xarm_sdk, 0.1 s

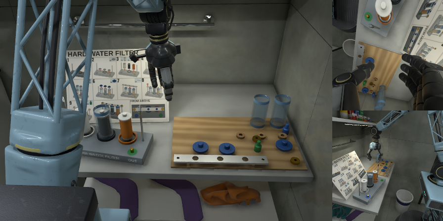R 664 -169 223, 3 -8 -100, 96 27 1, 71, tips 0 -48 176, 30 46 178, 0 46 179, -30 45 178. Base. Camera -258 -245 780, 81 7 -58, 6 -100 -3
arm.set_servo_cartesian([664.0, -169.2, 223.2, 179.5, 4.7, 105.8])
arm.set_gripper_position(395)
arm.move_thumb(0.0, -47.8, 175.8)
arm.move_index(30.3, 45.6, 177.9)
arm.move_middle(0.0, 46.3, 178.6)
arm.move_ring(-30.3, 45.0, 178.2)
base.move(0.0, 0.0, 0.0)

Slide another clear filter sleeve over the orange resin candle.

arm.set_servo_cartesian([676.8, -229.4, 214.4, 179.3, 6.5, 107.9])
arm.set_gripper_position(396)
arm.move_thumb(0.0, -48.2, 175.8)
arm.move_index(30.3, 45.8, 177.9)
arm.move_middle(0.0, 46.5, 178.5)
arm.move_ring(-30.3, 45.4, 178.3)
base.move(0.1, 0.0, 0.0)
